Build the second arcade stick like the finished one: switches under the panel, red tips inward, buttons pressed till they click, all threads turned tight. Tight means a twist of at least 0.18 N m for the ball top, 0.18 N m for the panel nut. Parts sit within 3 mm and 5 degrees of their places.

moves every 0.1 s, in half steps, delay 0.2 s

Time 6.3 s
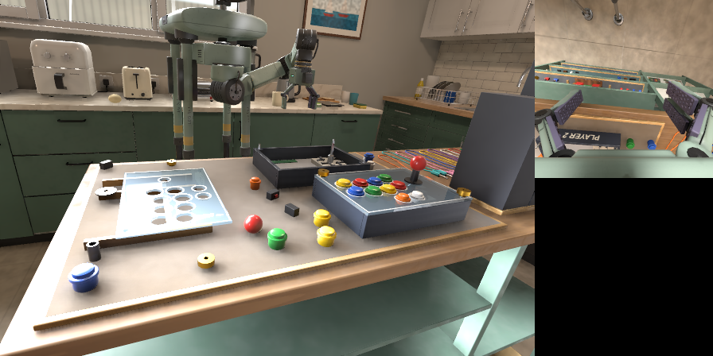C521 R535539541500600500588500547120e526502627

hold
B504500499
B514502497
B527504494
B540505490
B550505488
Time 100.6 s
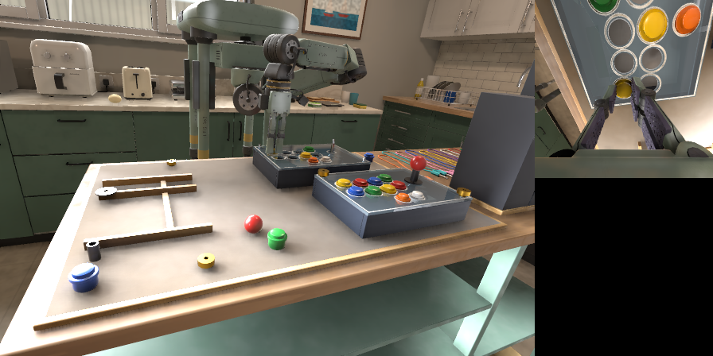C521 R510552447500600500523500403023e571497514

R500498500501502502510
R500498500501502502508e503508496
R500500500e502506495
Re500502496
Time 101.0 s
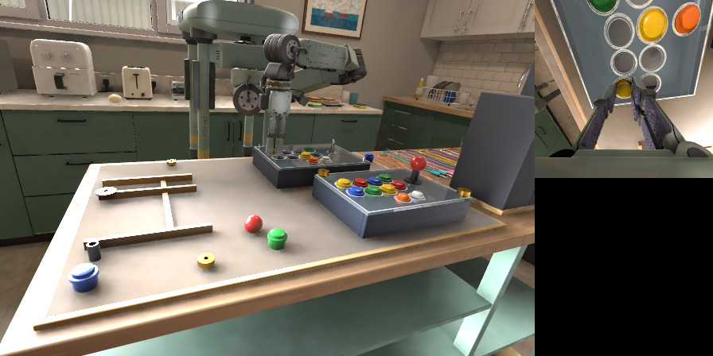C521 R510552447499600500522500403027e571497514

R500490500
R500470500
R500468479
R501482443
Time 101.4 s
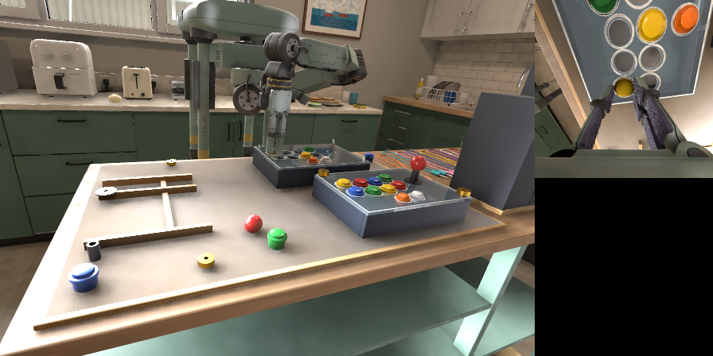C521 R510550447499600500522501402031e571498513

R502496412
R502498396e480494413
R502500387e477502408
R502502387e472502411
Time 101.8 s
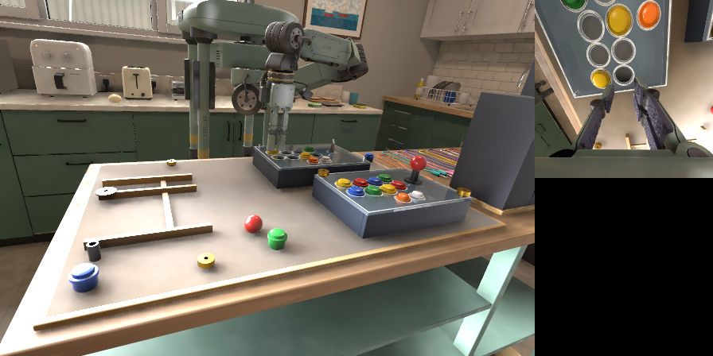C521 R510546433499600501522501402031e569494505

R502506387e467502415
R501508390e466510416
R500510388e461516416
R501514385e457520417
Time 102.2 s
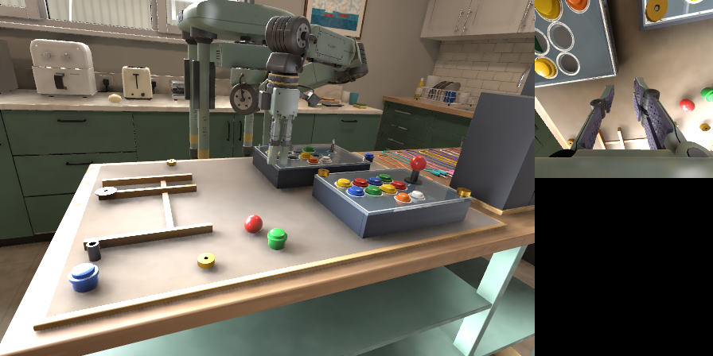C521 R511547409499600501522502402031e563494485

R502518387
R502522387
R503524389
R501526390
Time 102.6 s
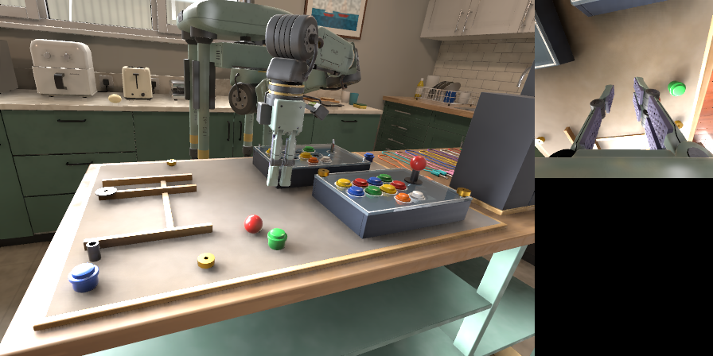C521 R511550385499600501522502402031e553499466

R502524399
R501520418
R501514443
hold
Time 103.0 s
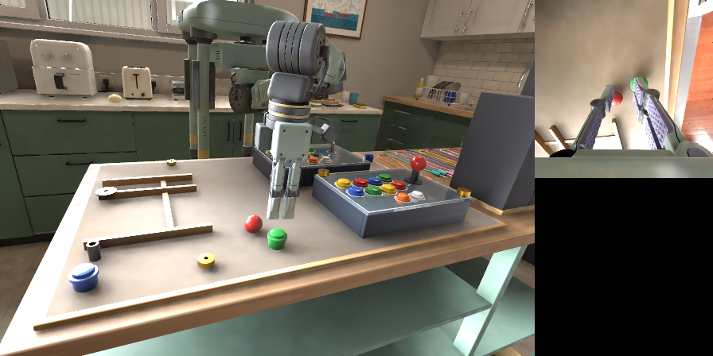C521 R511555362499600501522502402031e538504449

R502502495
hold
hold
R500500500
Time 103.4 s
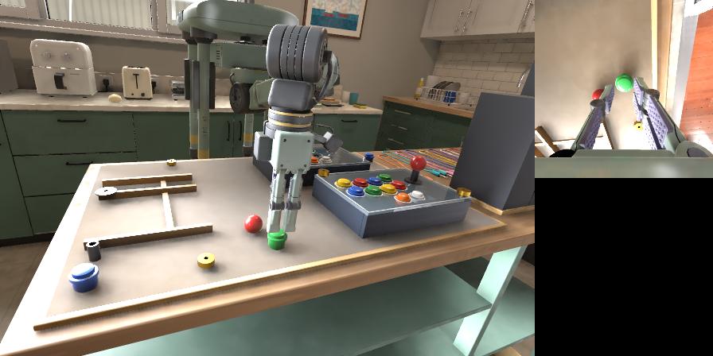C521 R512556357499600501522501402031e532507444

R500502500
R502510499499500498500
R502520499
R503524501
R503522501
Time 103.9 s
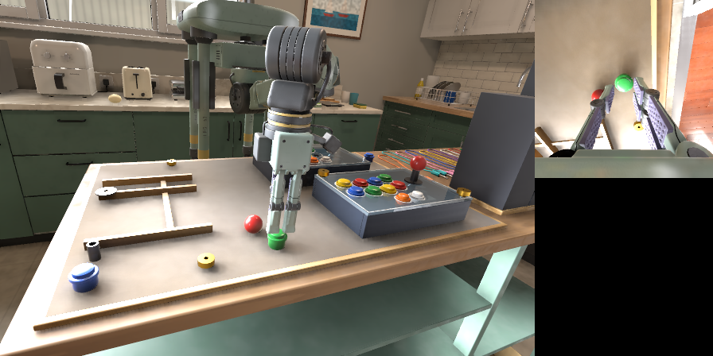C521 R512557357500600500522500402031e532507444

R500512500
R500504500
hold
hold
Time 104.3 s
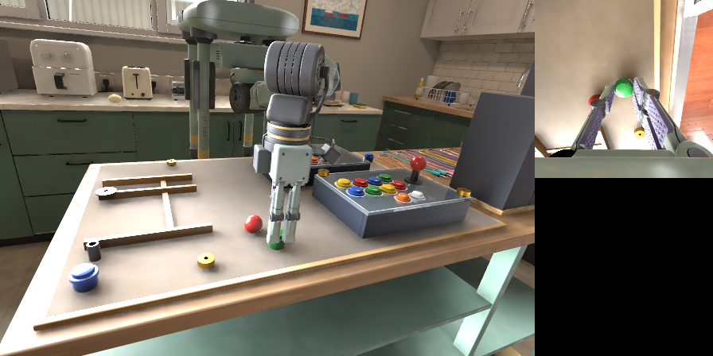C521 R512561357500600500522500402031e533509444

R500500500500498500482
hold
hold
hold
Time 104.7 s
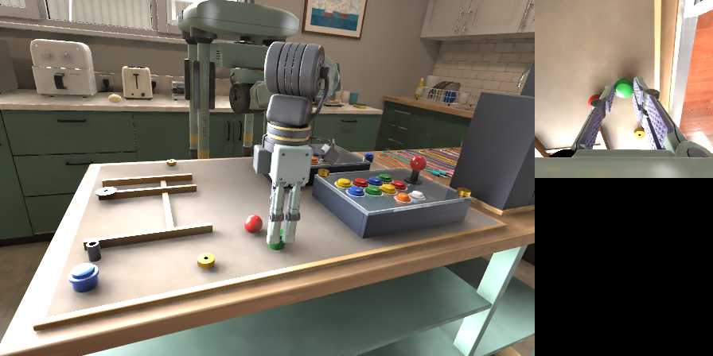C521 R512561357500600500523500403029e533509445

hold
hold
hold
hold
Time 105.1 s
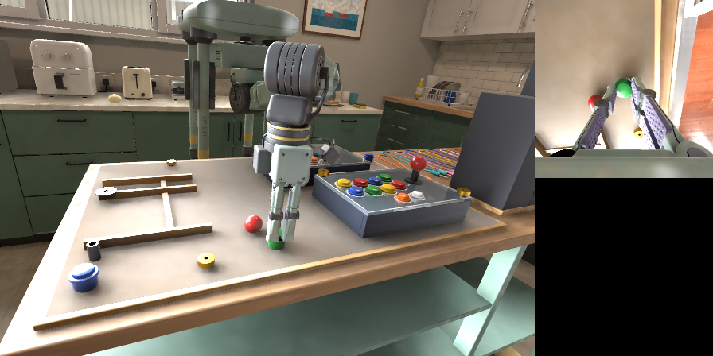C521 R512561357500600500523500403023e533509445

R500490500
R500468500
R503458521
R507464558
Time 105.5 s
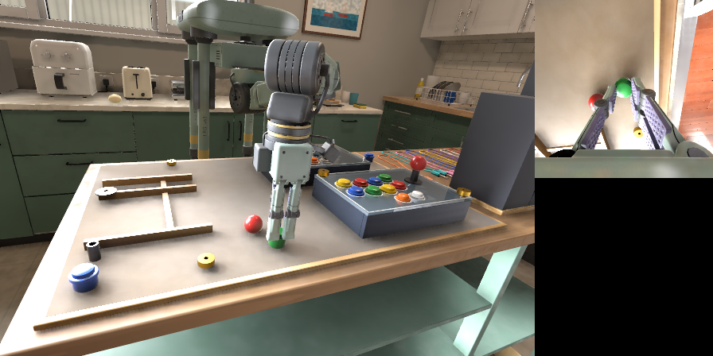C521 R512559357500600500523500403023e533508445

R512466589
R517466607
R518468616503500501500
R517470618
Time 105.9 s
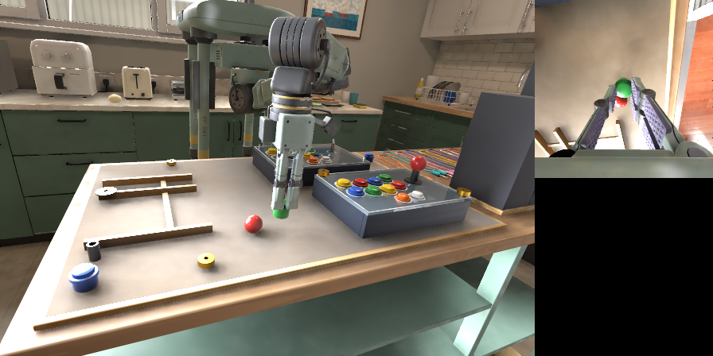C521 R514551371500600499523499403023e542502453

R515474619e559480591
R516478621e554486594
R517482618e546488596
R517486618
